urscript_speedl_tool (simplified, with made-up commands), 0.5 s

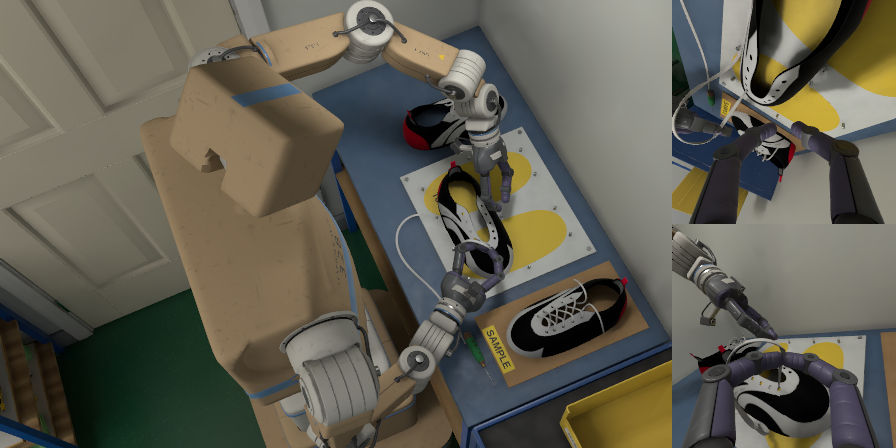R 121 1544 638, 54 5 84, 76 40 -52, 0, tips 0 -8 131, 0 5 132. L 150 1550 741, 20 83 -52, 55 35 76, 16, tips 0 16 146, 0 -16 146. Base. Camera 1660, -11 90 41, 99 12 0

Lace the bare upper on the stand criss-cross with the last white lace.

right: speedl(in_tool([-0.022, 0.001, 0.011, 0.00, 0.00, 0.00]), a=5)
right: rq_move(255)
right: set_thumb([0.000, 0.000, 0.000])
right: set_index([0.000, 0.000, 0.000])
left: speedl(in_tool([0.000, 0.000, 0.000, 0.00, 0.00, 0.00]), a=5)
left: rq_move(224)
left: set_thumb([0.000, 0.000, 0.000])
left: set_index([0.000, 0.000, 0.000])
set_base([0.000, 0.000, 0.000])
